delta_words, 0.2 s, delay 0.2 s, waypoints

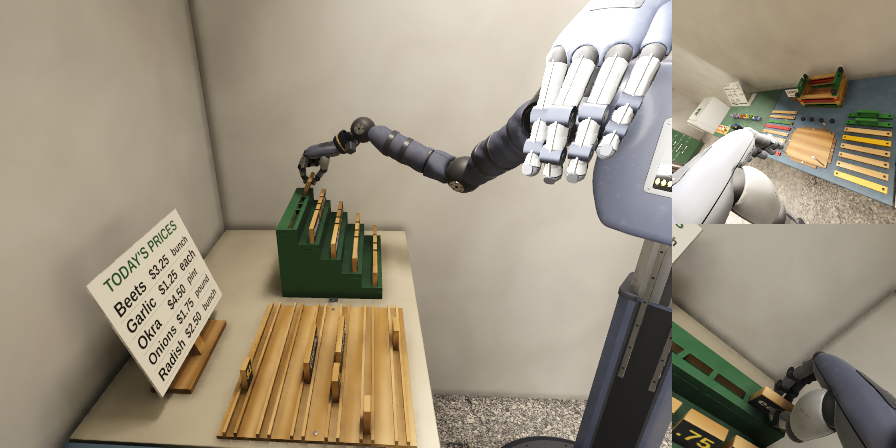R -92 393 1203, -32 94 13, -94 -33 9, 7, tips 16 35 125, 24 57 125, 7 57 125, -10 43 56, -22 42 51. L 202 97 361, 0 100 0, 72 0 69, 96, tips 15 12 123, 21 -106 124, 4 -106 125, -13 -107 122, -28 -104 102. Base. Camera 633, -1 41 91, 100 3 0

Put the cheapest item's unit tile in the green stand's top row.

R left 10 down 10 away 4 tipnear 5 ccw 1 tipright 10 close 7t501515495i498493498m499493497r500500500l500500500 L left 1 B500500500
